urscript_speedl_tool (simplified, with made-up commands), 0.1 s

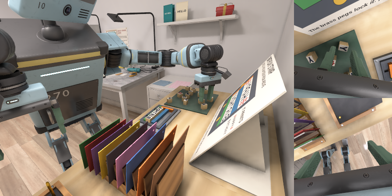R -278 205 259, 0 100 0, -74 0 -67, 110. L 262 301 623, -1 100 0, -95 -1 -30, 35. Base. Camera 366, -3 41 91, 100 7 0

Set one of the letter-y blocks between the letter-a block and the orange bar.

right: speedl(in_tool([0.000, 0.000, 0.000, 0.00, 0.00, 0.00]), a=5)
right: rq_move(0)
left: speedl(in_tool([-0.006, -0.001, -0.002, 0.03, 0.02, -0.09]), a=5)
left: rq_move(174)
set_base([0.000, 0.000, 0.00])
